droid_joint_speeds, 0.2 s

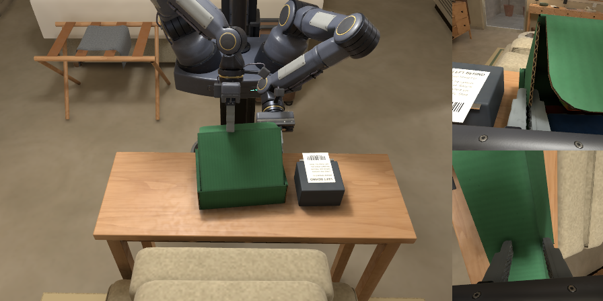R joints -14 35 24 103 114 -50 -15, 504 -23 205, 46 -1 -89, 89 0 46, 39. L joints 11 65 24 131 13 -94 141, 505 114 107, 96 6 -27, 6 -100 1, 3. Torso joints 528. Base. Camera 1315 -10 958, -69 -2 -72, -2 100 -1

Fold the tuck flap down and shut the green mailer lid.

[0.20, -0.03, 0.12, -0.02, 0.12, 0.10, -0.49, 0.49, 0.00, 0.01, 0.00, 0.00, 0.00, -0.01, 0.00, 1.00, 0.002, 0.000, 0.000, 0.00]
